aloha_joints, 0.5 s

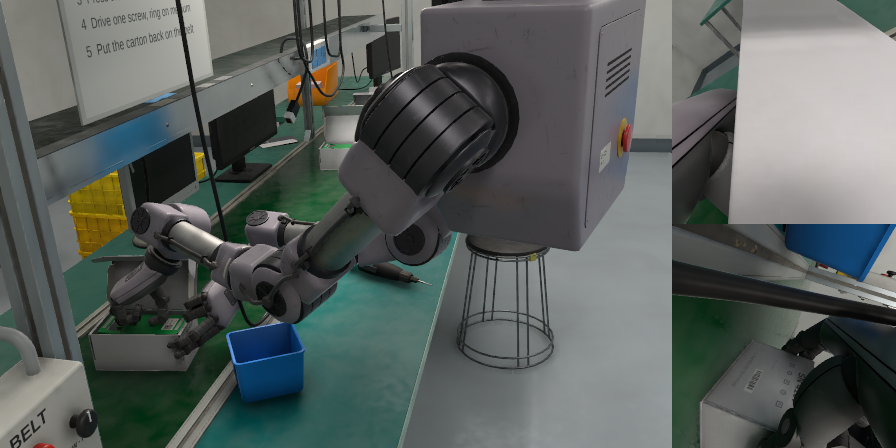R joints 30 -13 60 60 -72 -159, 613 64 51, 72 57 -39, -62 78 0, 94, tips 15 -7 124, 26 105 125, 5 98 125, -12 42 57, -28 39 52. L joints 39 -13 60 144 72 -135, 673 100 64, 0 0 -100, -81 -59 0, 11, tips 15 -27 108, 22 -63 109, 5 -43 74, -11 -40 66, -27 -38 59. Torso joints 433. Base. Camera -237 796 660, 52 -77 -36, -84 -54 -6
[0.683, -0.224, 1.046, 2.520, 1.264, -2.361, 0.11, 0.015, -0.027, 0.108, 0.022, -0.063, 0.109, 0.005, -0.043, 0.074, -0.011, -0.040, 0.066, -0.027, -0.038, 0.059, 0.523, -0.224, 1.039, 1.042, -1.262, -2.781, 0.98, 0.015, -0.007, 0.124, 0.026, 0.105, 0.125, 0.005, 0.098, 0.125, -0.012, 0.042, 0.057, -0.028, 0.039, 0.052, 0.433, 0.000, 0.000, 0.000]

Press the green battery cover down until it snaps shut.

[0.683, -0.222, 1.022, 2.518, 1.244, -2.348, 0.05, 0.016, -0.031, 0.107, 0.022, -0.058, 0.107, 0.005, -0.043, 0.070, -0.011, -0.040, 0.062, -0.027, -0.038, 0.056, 0.521, -0.225, 1.043, 1.039, -1.262, -2.779, 0.82, 0.014, -0.001, 0.125, 0.026, 0.100, 0.126, 0.005, 0.093, 0.125, -0.012, 0.042, 0.057, -0.027, 0.039, 0.052, 0.432, 0.000, 0.000, 0.000]
